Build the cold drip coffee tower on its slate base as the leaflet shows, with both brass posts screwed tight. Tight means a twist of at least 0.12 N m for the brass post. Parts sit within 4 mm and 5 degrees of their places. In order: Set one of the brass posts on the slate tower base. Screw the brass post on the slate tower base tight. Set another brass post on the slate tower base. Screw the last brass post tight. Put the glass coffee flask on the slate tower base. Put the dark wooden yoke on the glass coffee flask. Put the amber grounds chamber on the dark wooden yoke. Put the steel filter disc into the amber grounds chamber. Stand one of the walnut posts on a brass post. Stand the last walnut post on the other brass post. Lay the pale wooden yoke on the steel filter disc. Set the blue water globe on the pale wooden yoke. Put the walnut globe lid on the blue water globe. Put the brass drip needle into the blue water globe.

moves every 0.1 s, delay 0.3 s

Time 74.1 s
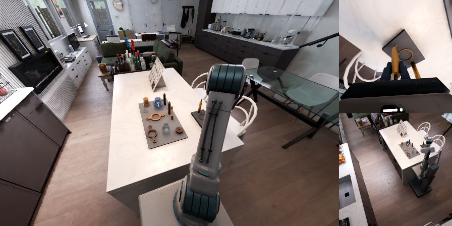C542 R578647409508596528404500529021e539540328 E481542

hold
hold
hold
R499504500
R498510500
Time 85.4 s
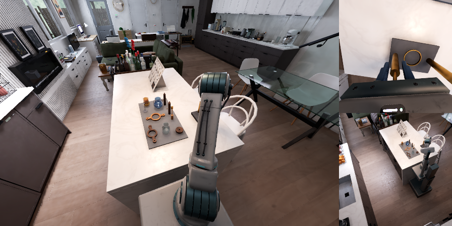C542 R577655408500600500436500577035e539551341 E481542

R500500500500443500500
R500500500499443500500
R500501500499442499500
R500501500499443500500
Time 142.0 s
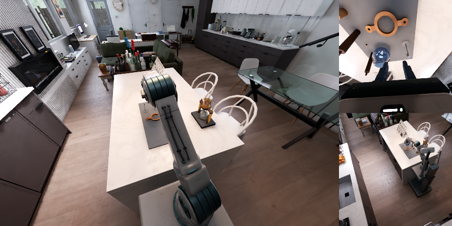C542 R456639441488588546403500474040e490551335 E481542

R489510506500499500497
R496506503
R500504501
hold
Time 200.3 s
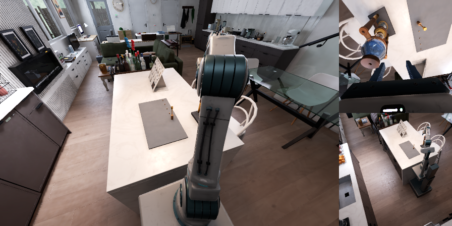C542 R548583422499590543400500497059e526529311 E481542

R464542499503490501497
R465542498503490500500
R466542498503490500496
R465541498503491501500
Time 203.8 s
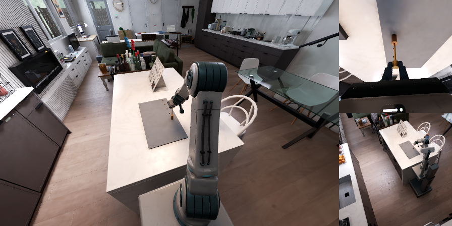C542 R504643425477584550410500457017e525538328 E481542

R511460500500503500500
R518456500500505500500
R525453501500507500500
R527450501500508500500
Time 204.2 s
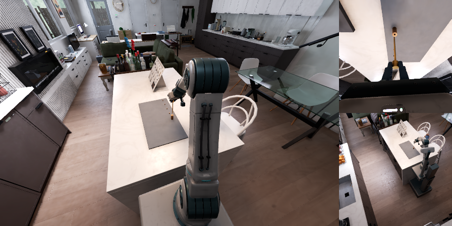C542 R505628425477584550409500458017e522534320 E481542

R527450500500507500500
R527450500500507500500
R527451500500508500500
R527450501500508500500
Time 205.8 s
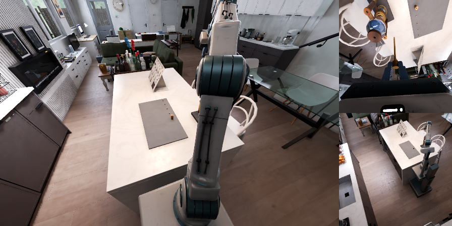C542 R550551426500584555400500500017e527530313 E481542

R524510501
R510510501500501499500
R503507500
hold
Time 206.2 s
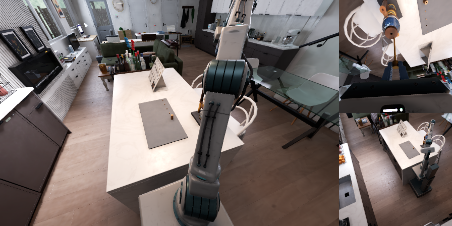C542 R569547426505584554400499509017e534535321 E481542

hold
R500501500
hold
hold
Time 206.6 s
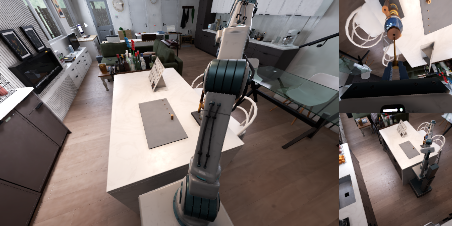C542 R571550427506584554400500510017e535534320 E481542

hold
hold
R500505499501500501500
R501510499
R501511498
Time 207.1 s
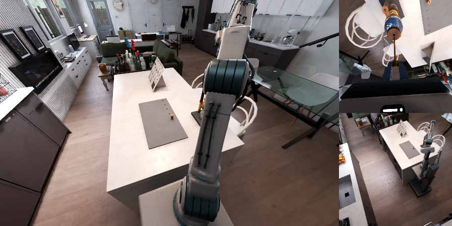C542 R571550427506584554400500510017e534534320 E481542

R500510499
R499512500
R500515500
R500519500
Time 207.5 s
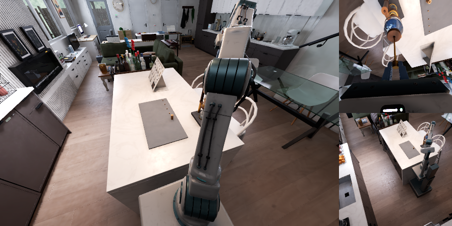C542 R571554426505583555400499510017e534533318 E481542

R500521500
R500523500
R500523500
R500522500
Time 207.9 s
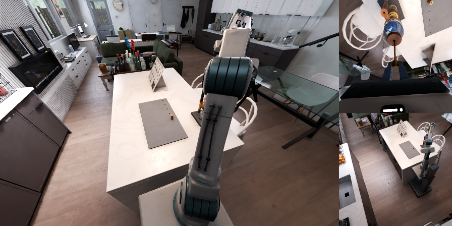C542 R571560426505583555400499510017e533532315 E481542

R500522500
R500522500
R500523500
R500522500
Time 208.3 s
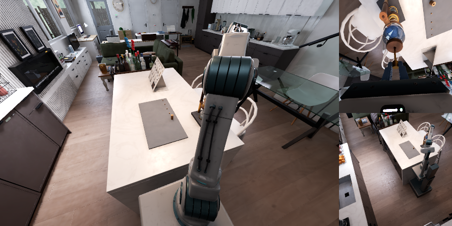C542 R571570426505583555400500510017e532531314 E481542

R500521500
R500516500
R500511500
R500505499
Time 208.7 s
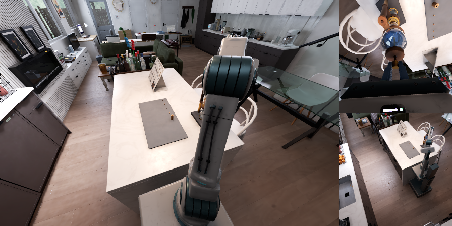C542 R571580426505583555400500510017e532530313 E481542

R500502500501500500500
hold
hold
R500502501500500500517
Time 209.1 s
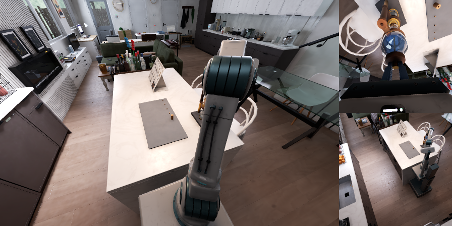C542 R571583426505583555401500510017e532530313 E481542

hold
hold
hold
hold
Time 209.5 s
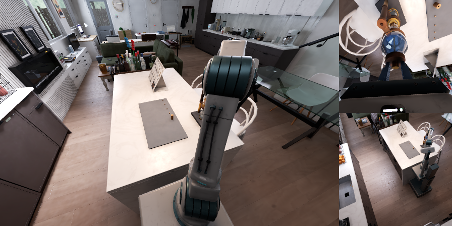C542 R571584426505583555401500510034e532530313 E481542

hold
R499487494
R497473487500500500521
R494467474
R490472462500500501539
R486479453
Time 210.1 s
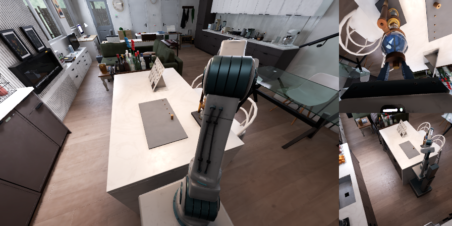C542 R571583426505583555401500510034e531530312 E481542

R485485450500500500520
R485489453
R487491459499500500507
R491494471
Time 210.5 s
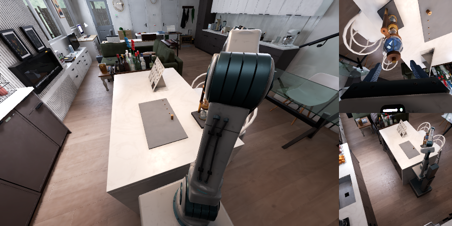C542 R567570411505583556401499510081e528525297 E481542

R495496483
R497498492
R498499496
hold
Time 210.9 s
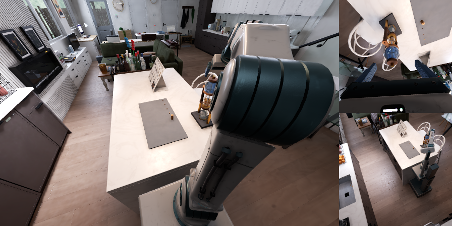C542 R561566395505583556401500510108e526522280 E481542

R500500499
hold
hold
hold
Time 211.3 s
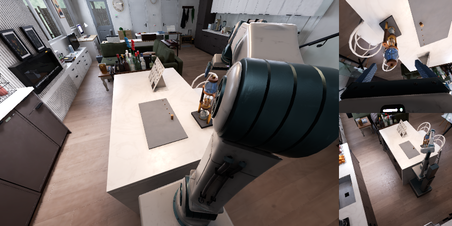C542 R560566392505583555400500510108e525522277 E481542

hold
hold
hold
hold
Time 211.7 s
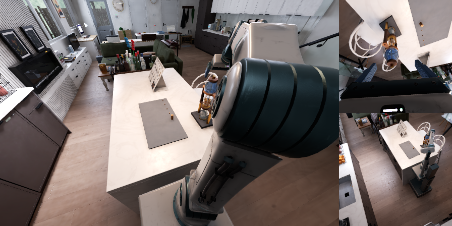C542 R560566392505583555400500510108e525522277 E481542

hold
hold
hold
hold
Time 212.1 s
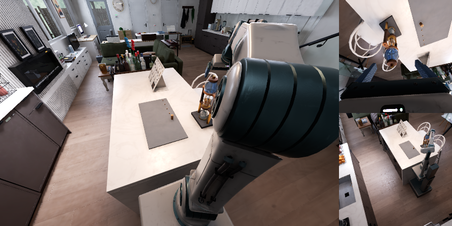C542 R560566392505583555400500510108e525522277 E481542

done
